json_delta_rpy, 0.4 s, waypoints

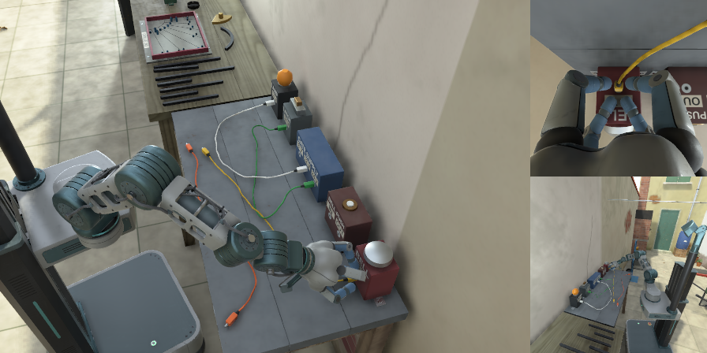R 526 -581 63, 74 -21 -64, 63 56 54, 28, tips 0 -29 156, 29 0 156, 0 18 153, -18 0 153. Camera 46 -985 990, 36 60 -71, 86 -52 0

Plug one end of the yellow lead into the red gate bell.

{"arm": {"position": {"x": -20.0, "y": 5.6, "z": 15.7}, "rotation": {"roll": -0.1, "pitch": -0.2, "yaw": -0.2}, "grip": 0.32, "thumb": {"thumb_x": 0.0, "thumb_y": -2.4, "thumb_z": 1.5}, "index": {"index_x": 2.2, "index_y": 0.0, "index_z": 1.7}, "middle": {"middle_x": 0.0, "middle_y": 20.3, "middle_z": 6.1}, "ring": {"ring_x": -24.8, "ring_y": 0.0, "ring_z": 6.5}}}
